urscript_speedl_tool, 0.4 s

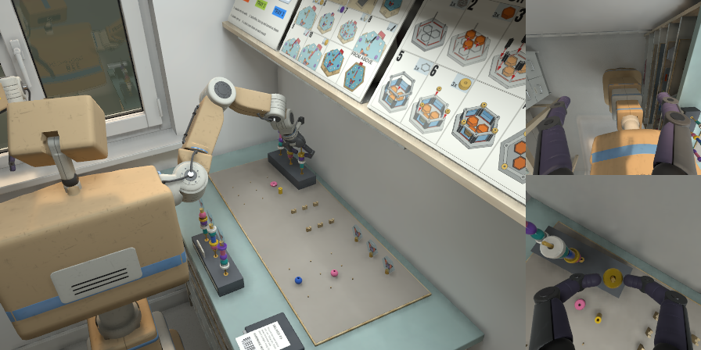R 106 863 1416, 31 86 41, 80 0 -60, 29, tips 0 -24 130, 0 21 131. L -733 681 1149, 0 100 0, 91 0 42, 126, tips 0 75 146, 0 -74 147. Base. Camera 1001, -3 56 83, 100 5 0

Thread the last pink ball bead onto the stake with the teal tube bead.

speedl(in_tool([-0.003, 0.001, -0.004, 0.00, 0.00, 0.00]), a=5) # right
rq_move(165) # right
set_thumb([0.000, -0.008, 0.000]) # right
set_index([0.000, 0.015, 0.000]) # right
speedl(in_tool([0.000, 0.000, 0.000, 0.00, 0.00, 0.00]), a=5) # left
rq_move(0) # left
set_thumb([0.000, 0.000, 0.000]) # left
set_index([0.000, 0.000, 0.000]) # left
set_base([0.000, 0.000, 0.000])
